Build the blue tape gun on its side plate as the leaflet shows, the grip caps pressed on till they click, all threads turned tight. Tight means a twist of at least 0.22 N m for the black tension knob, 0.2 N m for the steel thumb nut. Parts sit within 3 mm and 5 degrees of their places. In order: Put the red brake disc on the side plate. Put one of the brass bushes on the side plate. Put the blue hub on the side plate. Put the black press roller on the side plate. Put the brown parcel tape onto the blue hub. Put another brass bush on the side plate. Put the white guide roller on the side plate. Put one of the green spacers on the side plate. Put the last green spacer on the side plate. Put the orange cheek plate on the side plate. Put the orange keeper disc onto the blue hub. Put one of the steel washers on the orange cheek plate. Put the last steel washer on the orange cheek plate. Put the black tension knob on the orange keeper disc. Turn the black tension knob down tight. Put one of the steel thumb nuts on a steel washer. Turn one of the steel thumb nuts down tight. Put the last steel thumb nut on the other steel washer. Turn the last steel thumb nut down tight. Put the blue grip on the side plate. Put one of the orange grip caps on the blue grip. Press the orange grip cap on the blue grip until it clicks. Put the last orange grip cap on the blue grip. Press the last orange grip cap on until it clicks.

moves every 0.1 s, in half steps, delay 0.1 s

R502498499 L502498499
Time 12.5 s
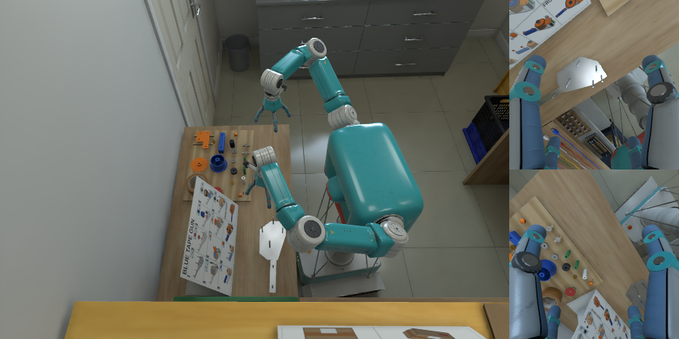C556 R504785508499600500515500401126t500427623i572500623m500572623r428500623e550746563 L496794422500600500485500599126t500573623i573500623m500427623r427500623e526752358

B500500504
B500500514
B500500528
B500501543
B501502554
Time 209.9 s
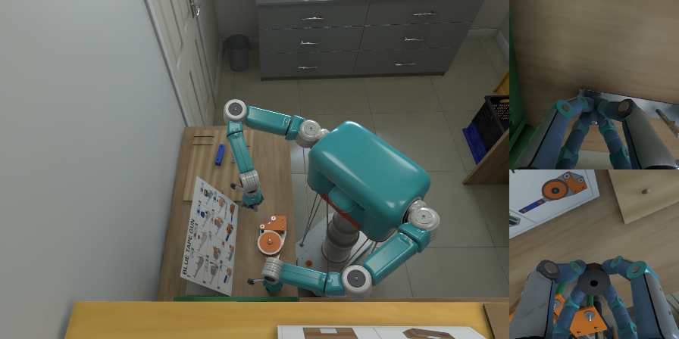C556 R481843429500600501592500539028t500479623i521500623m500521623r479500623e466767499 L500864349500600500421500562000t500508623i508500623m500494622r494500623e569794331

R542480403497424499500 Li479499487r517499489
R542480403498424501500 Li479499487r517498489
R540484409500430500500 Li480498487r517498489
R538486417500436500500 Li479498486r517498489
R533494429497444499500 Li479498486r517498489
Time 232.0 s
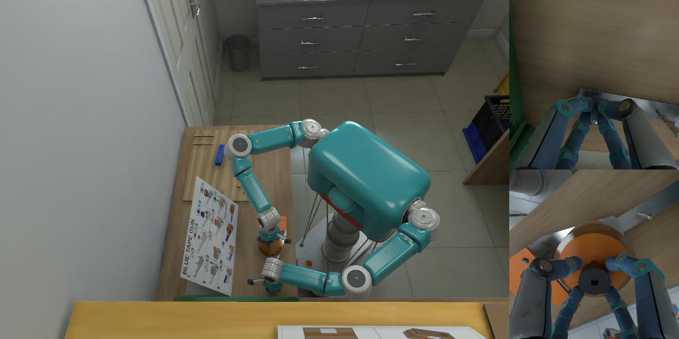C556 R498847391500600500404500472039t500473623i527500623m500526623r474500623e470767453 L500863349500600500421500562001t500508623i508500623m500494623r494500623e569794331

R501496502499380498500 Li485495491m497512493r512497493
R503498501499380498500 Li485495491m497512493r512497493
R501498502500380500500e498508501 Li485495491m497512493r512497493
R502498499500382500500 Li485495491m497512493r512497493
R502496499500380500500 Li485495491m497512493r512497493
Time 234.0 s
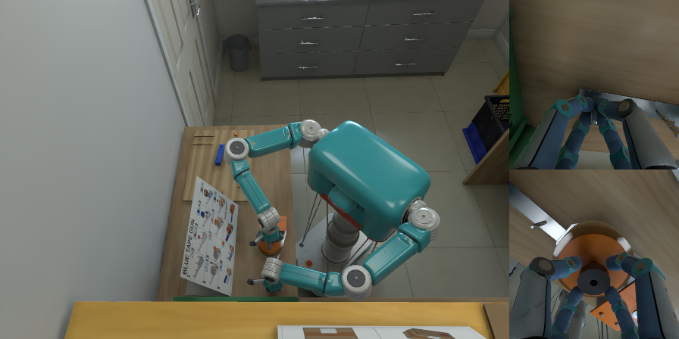C556 R498847392500600500497500600041t500473623i527500623m500527623r473500623e468774454 L500864349500600500421500562001t500508623i508500623m500494623r494500622e569794331

Li485495491m498512493r512497493
Li485495491m498512493r512497493
Li485495491m498512493r512497493
Rt500506500i494500500m500495500r505500500 Li485495491m498512493r512497493
R500496500500504500500 Li485495491m498512493r512497493
R500496500500508500500t500506500i494500500m500495500r505500500 Li485495491m498512493r512497493
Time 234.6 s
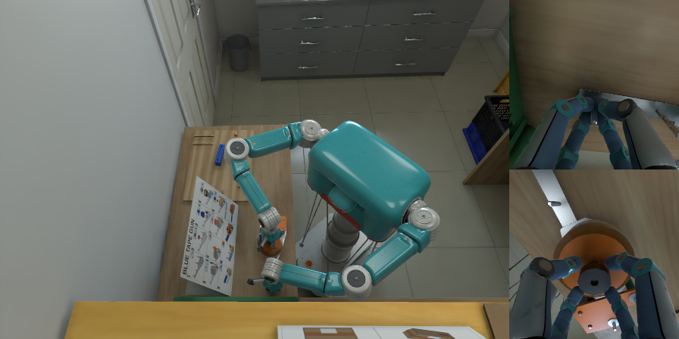C556 R498847392500600500469500595039t500474623i526500623m500526623r474500623e468775454 L500863349500600500421500562001t500508623i508500623m500494623r494500623e569794331

R501496502500520500500t500502500i494500500m500495500r505500500 Li485495491m498512493r512497493
R501498502500538500500t500500499i499500499m500497500r505500500 Li485495491m498512493r512497493
R501498502500572500500t500504499i495500498m500496499r504500499e502492499 Li485495491m498512493r512497493
R501498502500600500500t500509497i489500495m500491496r509500496 Li485495491m498512493r512497493
R501498502499614503500t500511496i486500494m500489495r512500494 Li485495491m498512493r512497493
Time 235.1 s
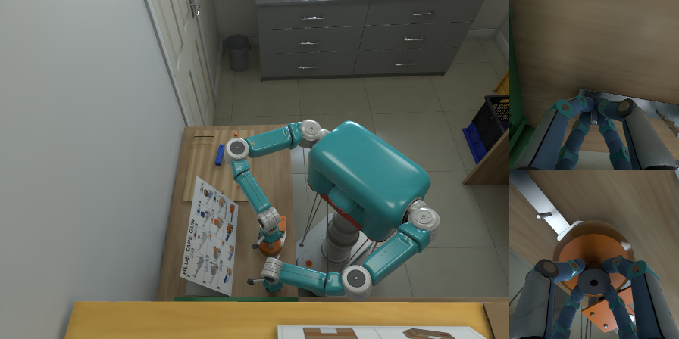C556 R498847392500600500501500600031t500477623i522500624m500522624r478500624e468774454 L500864349500600500421500562001t500508623i508500623m500494623r494500623e569794331

R501498502499618503500m500489495 Lt500488492i483495489m498514492r513497492
R503496501501618502500 Lt500489493i485495491m498512493r512497493
R503496501500618500500e503490496 Li485495491m498512493r512497493
R501496502500618500500 Li485495491m498512493r512497494
R501496502501618502500 Li485495491m498512493r512497493
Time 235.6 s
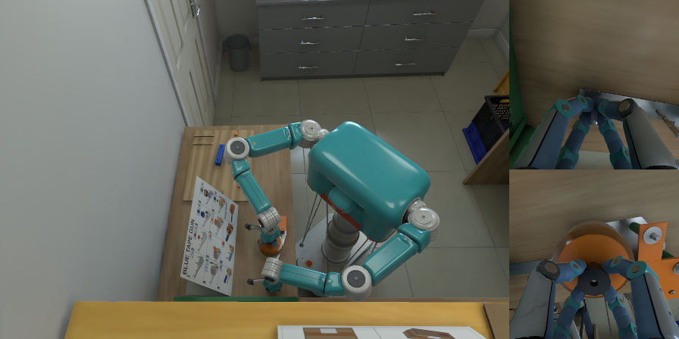C556 R498847391500600500588500547028t500479623i521500623m500521623r479500623e468773454 L500863349500600500421500562001t500508623i508500623m500494623r494500623e569794331

R501496502501616502500 Li485495491m497512493r512497493
R501496502501618502500e502490499 Lt500488493i484495490m497513492r513497492
R501496502500618500500 Lt500487492i482495489m497515491r514497491
R501496502501618502500 Lt500486491i480495487m497516490r516497490
R501496502501618502500i488499495r511499495e503494496 Lt500485490i480495486m497517489r517497489
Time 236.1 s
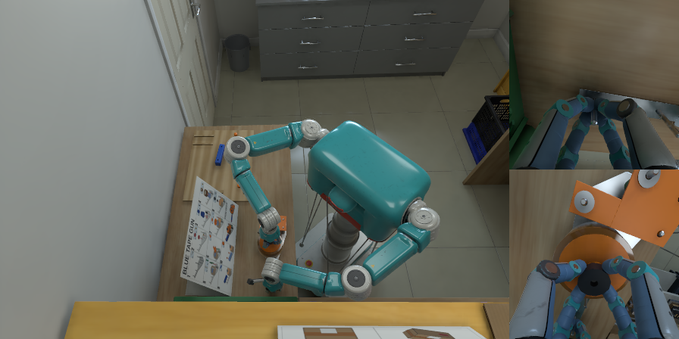C556 R498847391500600500582500443029t500479623i521500623m500521623r479500623e468771454 L500864349500600500421500562001t500508623i508500623m500494623r494500623e569794331

R501496502501618502500i488499495r511499495 Lt500489494i485495491m498512493r511497493
R501496502498618501500i488499495r511499495e501490502 Li484495491m497513493r512497493
R501496502498616501500i488499495r511499495 Lt500487492i482495489m497514491r514497491
R501496502501618502500 Lt500488493i484495491m497513493r513497493
R503496501501618502500t500510495i486499494m500488494r513499494e505490493 Lt500489493i485495491m497512493r512497493
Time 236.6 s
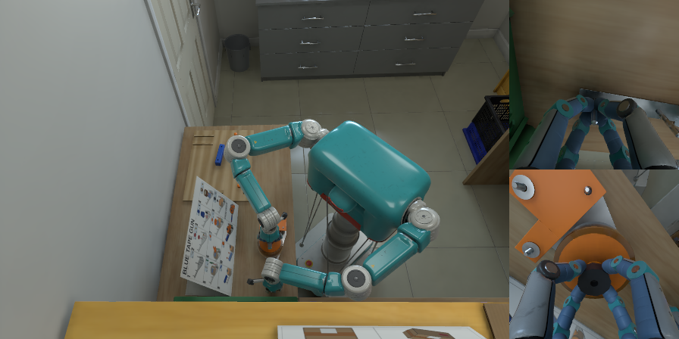C556 R498847391500600500487500401029t500479623i521500623m500521623r479500623e469770454 L500863349500600500421500562001t500508623i508500623m500494623r494500623e569793331

R503496501501618502500t500511495i484499493m500486494r514499493 Lt500488493i484495491m497513493r512497493
R501496502500618500500i486499494m500488494r513499494 Lt500487492i482495489m497514491r514497491
R501496502500618500500t500509496i488499495m500490496r511499495e504488498 Lt500485491i480495487m497516489r516497490
R501496502501618502500i488499495r511499495 Li480495486m497517488r517497489
R501496502501618502500i487499495m500489496r512499495 Lt500489494i485495491m497512493r511497493
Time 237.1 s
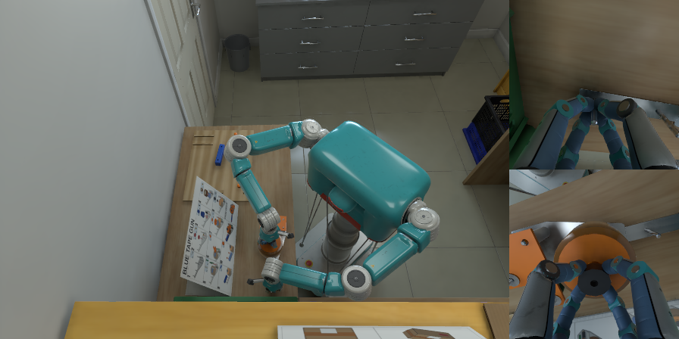C556 R498847391500600500406500465028t500479623i521500623m500521622r479500623e470767453 L500864349500600500421500562000t500508623i508500623m500494623r494500623e569794331

R501496502499618503500i488499495r511499495 Li485495491m497511493r511497493
R501496502499618503500e506484495 Li485495491m497511493r511497493
R501496502500608500500t500510496i487499495r512499495 Li485495491m497512493r512497493
R501496502500566500500t500509496i488499495r511499495 Li485495491m497512493r512497493
Li485495491m497512493r512497493
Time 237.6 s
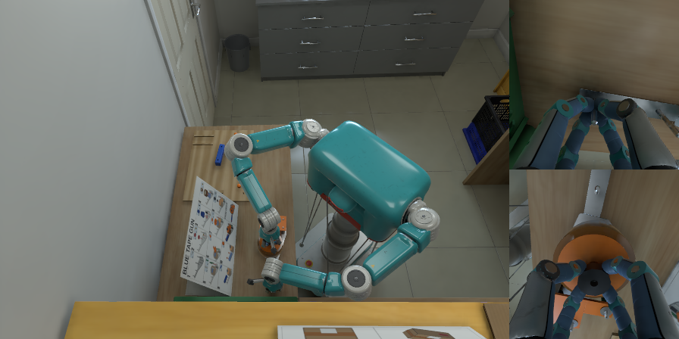C556 R498847391500600500424500565028t500479623i521500623m500521623r479500623e471764452 L500863349500600500421500562001t500508623i508500623m500494623r494500623e569794331

Li485495491m497512493r512497493
Ri488499495r511499495 Li485495491m497512493r512497493
Rt500507498i491499497m500493497r508499497 Li485495491m497512493r512497493
R503496501500494500500t500502499i497500499m500498499r502500499 Li485495491m497512493r512497493
R503496501500478500500t500499500i501500500m500501500r499500500 Li485495491m497512493r512497493
R501496502500440500500t500498500i502500500m500502500r498500500 Li485495491m497512493r512497493
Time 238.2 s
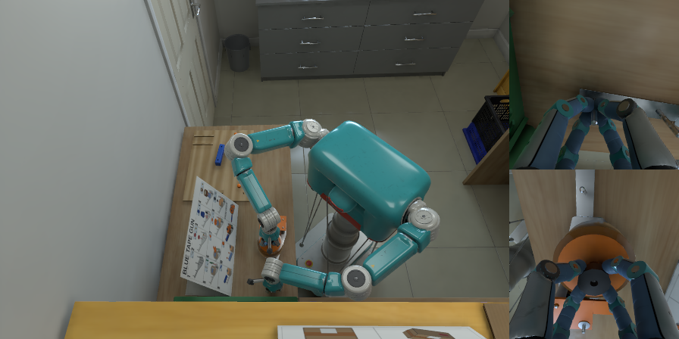C556 R498847391500600500430500571029t500478624i521500623m500521623r479500623e471764452 L500863349500600500421500562001t500508623i508500623m500494623r494500623e569794331

R501496502500406500500t500497500i503500500m500503500r497500500 Li485495491m497512493r512497493
R503498501502390499500t500496500i505500500m500504500r496500500e496510502 Li485495491m497512493r512497493
R503498501501388497500t500496499i504500499m500505500r496500500 Li485495491m497512493r512497493
R502498499499386498500m500503500e498506501 Li485495491m497512493r512497493
R498498501499386498500t500499500 Li485495491m497512493r512497493
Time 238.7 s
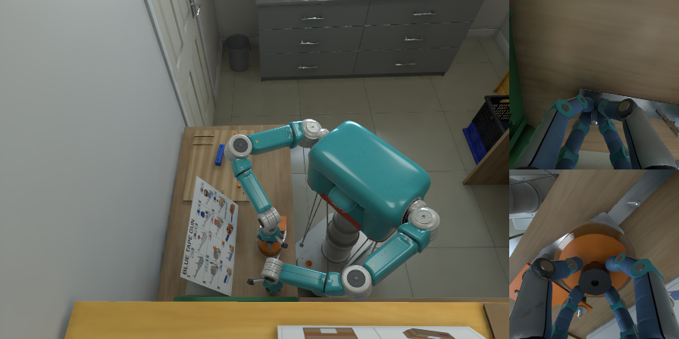C556 R498847391500600500400500498039t500474623i527500623m500526623r474500623e470767452 L500863349500600500421500562001t500508623i508500623m500494623r494500623e569794331

R501498502500386500500 Li485495491m497512493r512497493
R501498502500388500500 Li485495491m497512493r512497493
R503496501499386498500e498508501 Li485495491m497512493r512497493
R501496502499388498500 Li485495491m497512493r512497493
R501496502500386500500 Li485495491m497512493r512497493
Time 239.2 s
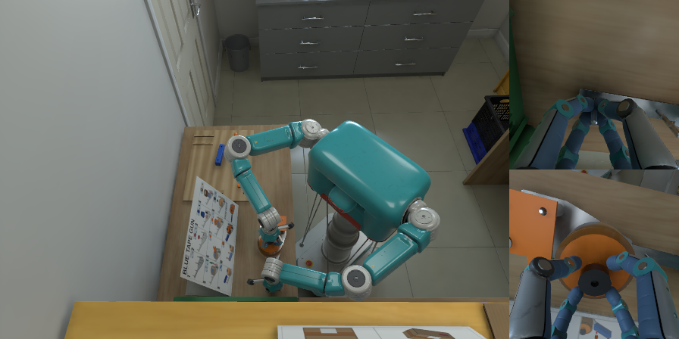C556 R498847391500600500452500412041t500472623i528500623m500527623r472500623e469769453 L500864349500600500421500562001t500508623i508500623m500494623r494500623e569794331

R501498502500386500500e501504497 Li485495491m497512493r512497493
R502498499500386500500 Li485495491m497512493r512497493
R502498499499386498500 Li485495491m497512493r512497493
R503498501499388498500 Li485495491m497512493r512497493
R501496502500388500500e498506501 Li485495491m497512493r512497493
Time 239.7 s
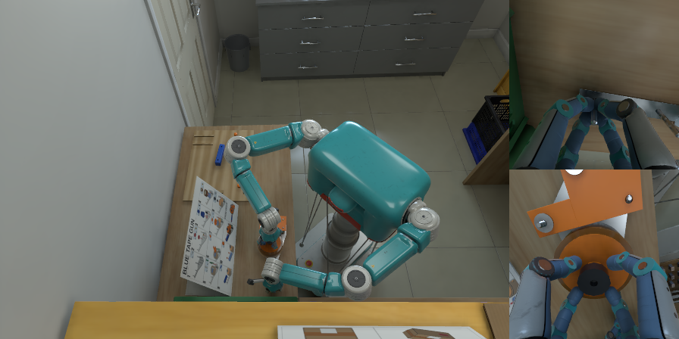C556 R498847391500600500554500416041t500472623i528500623m500527623r472500623e469771454 L500863349500600500421500562001t500508623i508500623m500494623r494500623e569794331

R501496502500386500500 Li485495491m497512493r512497493
R502498499500386500500e501502497 Li485495491m497512493r512497493
R501500502500386500500 Li485495491m497512493r512497493
R501496502499388498500 Li485495491m497512493r512497493
R501496502499388498500 Li485495491m497512493r512497493
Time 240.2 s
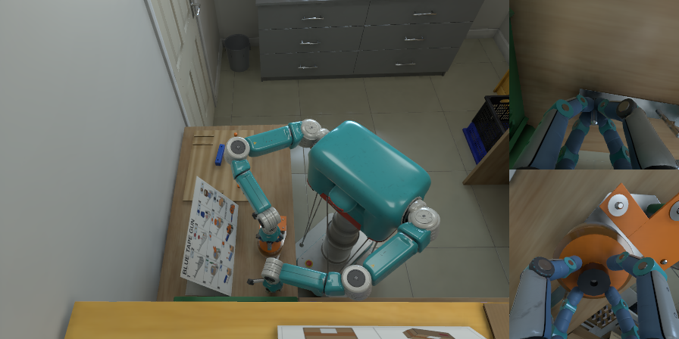C556 R498847391500600500600500504041t500472623i528500623m500527623r472500623e468772454 L500864349500600500421500562001t500508623i508500623m500494623r494500623e569793332

R501498502500388500500e500500500 Li485495491m497512493r512497493
R503498501500386500500 Li485495491m497512493r512497493
R503496501500386500500 Li485495491m497512493r512497493
R501496502500386500500 Li485495491m497512493r512497493
R500496500499398498500e500502500 Li485495491m497512493r512497493
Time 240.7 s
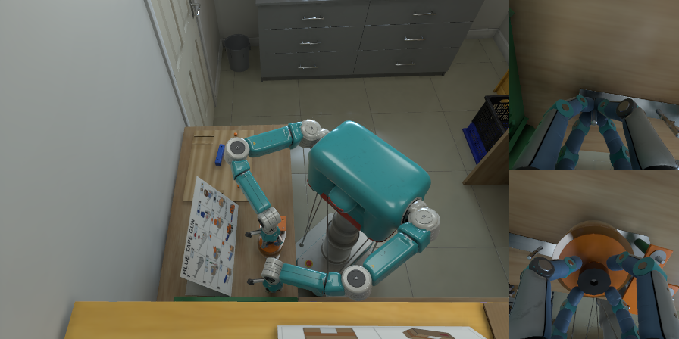C556 R498847391500600500546500589041t500472623i528500623m500527623r472500623e468774454 L500863349500600500421500562001t500508623i508500623m500494623r494500623e569794331

R502498499499438498500 Li485495491m497512493r512497493
R501498502500478500500 Li485495491m497512493r512497493
Li485495491m497512493r512497493
Li485495491m497512493r512497493
Rt500506500i496500500m500495500r505500500 Li485495491m497512493r512497493
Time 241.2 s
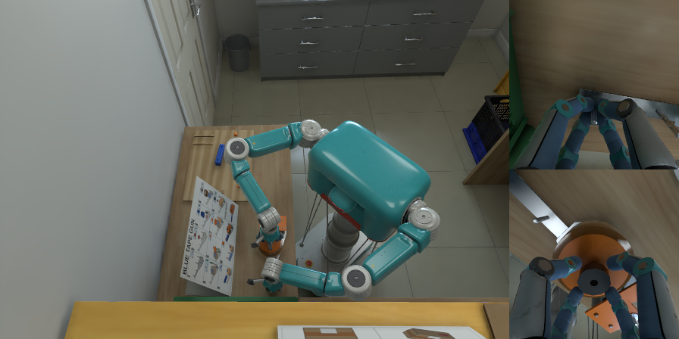C556 R498847392500600500499500600041t500472623i528500623m500527623r472500623e468774454 L500863349500600500421500562001t500508623i508500623m500494623r494500623e569794331

R502496499500504500500 Li485495491m497512493r512497493
R502496499500510500500t500506500m500495500r505500500 Li485495491m497512493r512497493
R503498501500520500500t500506500i496500500m500495500r505500500 Li485495491m497512493r512497493
R501498502500538500500t500501500i496500501m500495500r505500500 Li485495491m497512493r512497493
R501498502500572500500i496500500m500500499r505500500 Li485495491m497512493r512497493
